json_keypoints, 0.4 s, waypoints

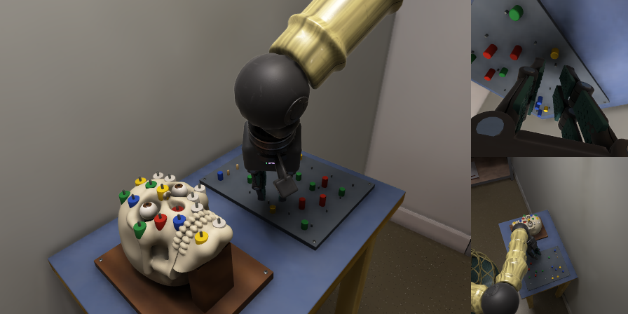R 600 -60 54, 32 -28 -91, 67 74 0, 23. Camera 240 244 414, 71 -46 -54, -57 -82 -5
{"arm": {"points": [561.9, -26.4, 162.9, 585.5, -76.4, 54.3, 614.2, -44.4, 54.3]}}

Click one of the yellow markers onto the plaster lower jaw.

{"arm": {"points": [561.8, -28.3, 138.9, 585.5, -78.2, 30.3, 614.2, -46.2, 30.3]}}
